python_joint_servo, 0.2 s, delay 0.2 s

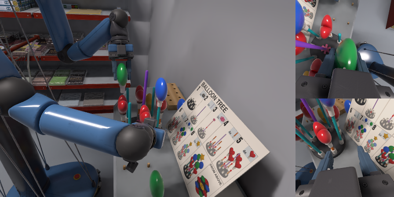R joints 8 26 64 57 -89 -90, 611 -103 210, 13 83 -55, 99 -15 0, 58. L joints -7 4 126 28 -112 -45, 450 70 306, 19 -46 -87, -93 -38 0, 43. Torso joints 837. Base. Camera 644 -562 622, -12 84 -53, 98 17 6
right.servo_j([0.142, 0.445, 1.123, 0.993, -1.558, -1.570])
right.gripper.move(0.058)
left.servo_j([-0.131, 0.077, 2.196, 0.489, -1.952, -0.793])
left.gripper.move(0.043)
torso.move(0.837)
base.move(0.000, 0.000, 0.000)

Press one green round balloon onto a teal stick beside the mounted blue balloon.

right.servo_j([0.141, 0.443, 1.128, 0.991, -1.559, -1.567])
left.servo_j([-0.276, 0.265, 2.002, 0.400, -1.969, -0.742])
left.gripper.move(0.036)
